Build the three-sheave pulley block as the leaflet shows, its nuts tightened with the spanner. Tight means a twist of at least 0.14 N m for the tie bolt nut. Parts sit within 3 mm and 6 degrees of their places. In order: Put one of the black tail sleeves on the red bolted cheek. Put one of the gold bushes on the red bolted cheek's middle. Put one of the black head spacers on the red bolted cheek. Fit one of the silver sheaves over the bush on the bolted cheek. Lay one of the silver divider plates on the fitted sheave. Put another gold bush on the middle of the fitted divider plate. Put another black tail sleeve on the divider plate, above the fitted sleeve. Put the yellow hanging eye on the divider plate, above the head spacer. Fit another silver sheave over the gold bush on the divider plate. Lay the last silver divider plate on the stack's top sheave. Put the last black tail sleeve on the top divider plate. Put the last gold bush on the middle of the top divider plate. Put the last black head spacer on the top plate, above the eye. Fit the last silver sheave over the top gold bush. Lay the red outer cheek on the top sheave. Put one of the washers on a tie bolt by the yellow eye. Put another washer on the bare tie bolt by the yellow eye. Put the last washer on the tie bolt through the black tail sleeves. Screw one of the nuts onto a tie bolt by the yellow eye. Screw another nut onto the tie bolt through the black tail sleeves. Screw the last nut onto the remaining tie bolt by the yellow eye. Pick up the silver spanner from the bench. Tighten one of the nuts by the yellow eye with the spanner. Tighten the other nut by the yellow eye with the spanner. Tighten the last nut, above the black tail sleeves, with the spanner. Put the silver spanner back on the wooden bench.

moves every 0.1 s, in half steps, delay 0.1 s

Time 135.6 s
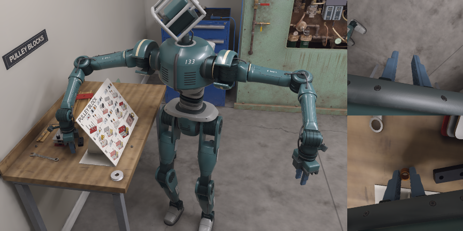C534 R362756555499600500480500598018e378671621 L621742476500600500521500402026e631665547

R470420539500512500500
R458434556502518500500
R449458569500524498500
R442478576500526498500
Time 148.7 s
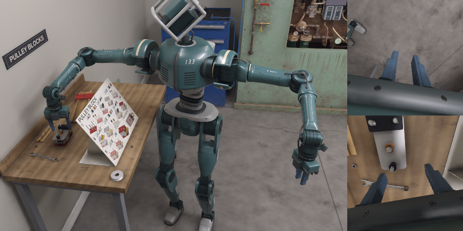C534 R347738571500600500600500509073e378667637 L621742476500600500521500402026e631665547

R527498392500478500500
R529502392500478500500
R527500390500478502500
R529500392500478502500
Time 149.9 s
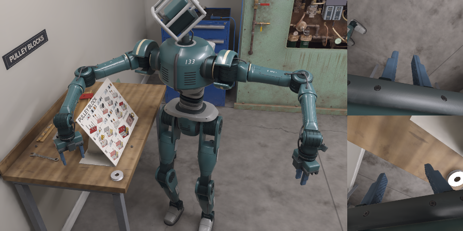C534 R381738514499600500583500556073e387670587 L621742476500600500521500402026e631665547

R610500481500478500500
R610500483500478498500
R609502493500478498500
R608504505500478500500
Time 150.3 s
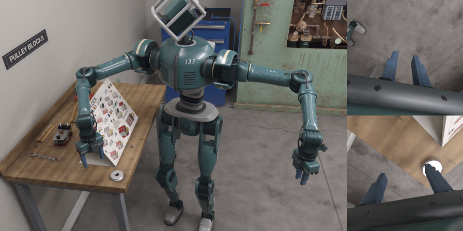C534 R404738509499600500572501569073e390669582 L621742476500600500521500402026e631665547

R587528513500482500500
R553566515500488498500
R523584512
R508572505500498500500
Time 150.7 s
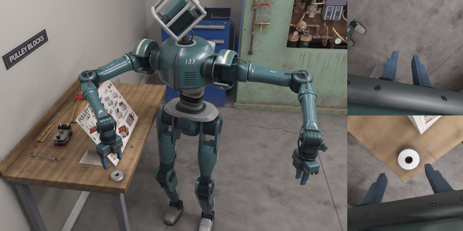C534 R422742511499600500563501578073e393673578 L621742476500600500521500402026e631665547

R502544500
hold
hold
R498500500
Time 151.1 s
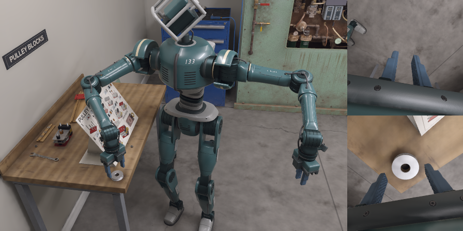C534 R424755512499600500562501579073e395678577 L621742476500600500521500402026e631665547

hold
Re501486494
Re501470490
Re503460486
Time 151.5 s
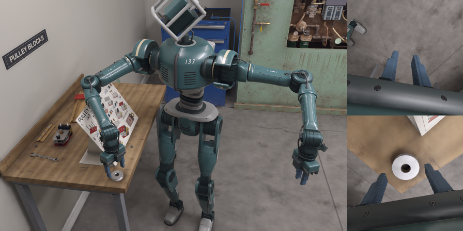C534 R423755512499600500562501579073e395677577 L621742476500600500521500402026e631665547

Re505460486
Re508462485
Re510462485
hold
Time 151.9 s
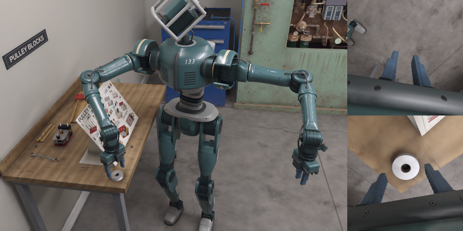C534 R423755512499600500562501579073e396669574 L621742476500600500521500402026e631665547

R500498500
hold
hold
R500502500
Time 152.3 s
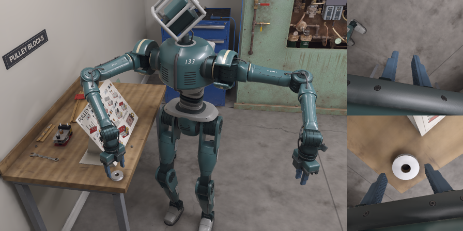C534 R423755512499600500562501579073e397666573 L621742476500600500521500402026e631665547

R500514500
R500526500
R502532500
R502530500
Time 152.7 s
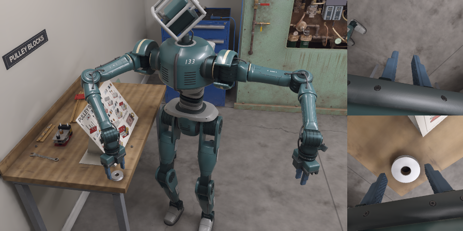C534 R423758512499600500562501579073e397667573 L621742476500600500521500402026e631665547

R500522500
R500516500
hold
hold
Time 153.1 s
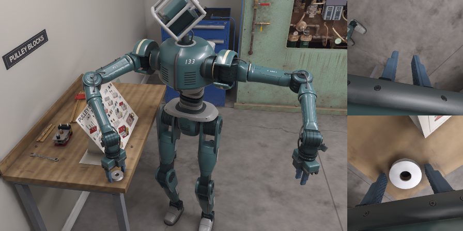C534 R423763512499600500562501579073e398671572 L621742476500600500521500402026e631665547

hold
R500500500500500500476
hold
hold
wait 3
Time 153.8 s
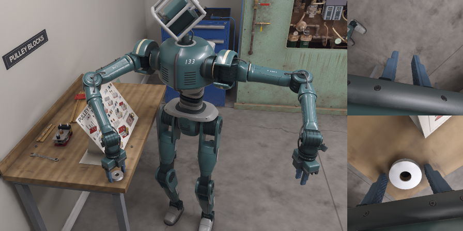C534 R423763512499600500562501579071e398671572 L621742476500600500521500402026e631665547

hold
hold
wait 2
R500476500
R500448500
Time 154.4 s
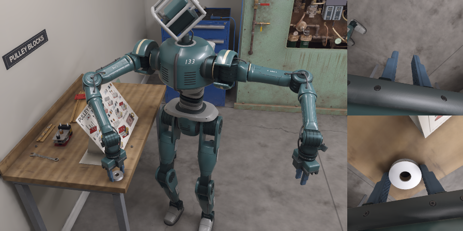C534 R423763512499600500562501579057e398671572 L621742476500600500521500402026e631665547

R500418498
R500400500
R500390500e488440515
R500390502e493440513
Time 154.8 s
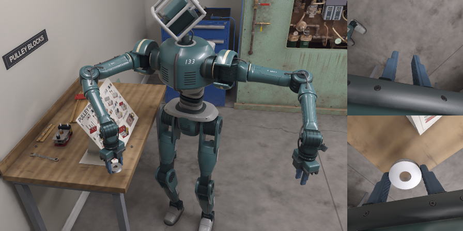C534 R424747512499600499562501579057e396662574 L621742476500600500521500402026e631665547

R500390502e494442516
R500388500
R500388500
R500390500
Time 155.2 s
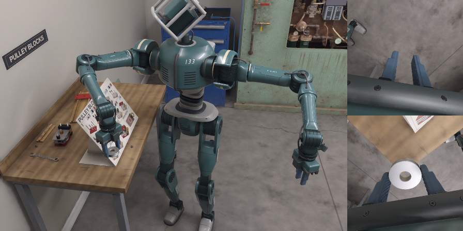C534 R424724512499600499562501579057e394650578 L621741476500600500521500402026e631665547

R493390505502502500500
R485392513502506500500
R471400525500512498500e492456537
R456412538500516500500
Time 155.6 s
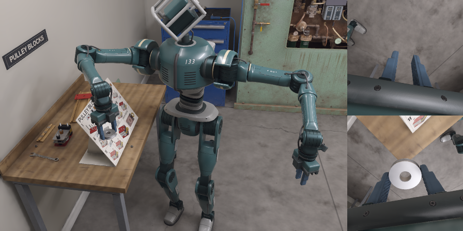C534 R422700513499600500563500578057e394640582 L621742476500600500521500402026e631665547

R438432552500522500500
R425454563500526500500
R418476570500528500500
R416488572502530500500
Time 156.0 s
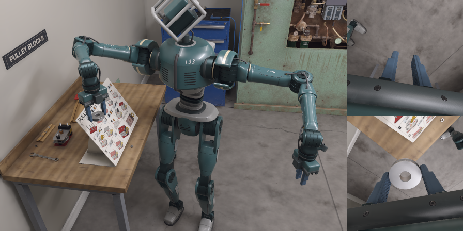C534 R410685524500600500574500567057e389635596 L621742476500600500521500402026e631665547

R416496572502530500500e474510580
R416500572500530500500
R416500574500530500500
R416500574502530500500
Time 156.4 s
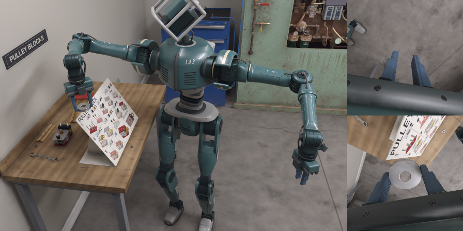C534 R392683539500600500587500549057e382638613 L621742476500600500521500402026e631665547

R414500572502530500500
R414500572500532502500
R416500572500530502500
R418500572502530500500
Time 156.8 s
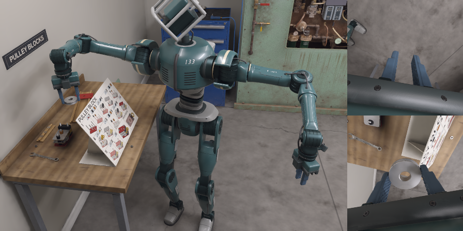C534 R376683553500600500595500531057e380644628 L621742476500600500521500402026e631665547

R416502572502530500500
R416508572500530500500e503520545
R421522568500528500500
R425540565500528502500
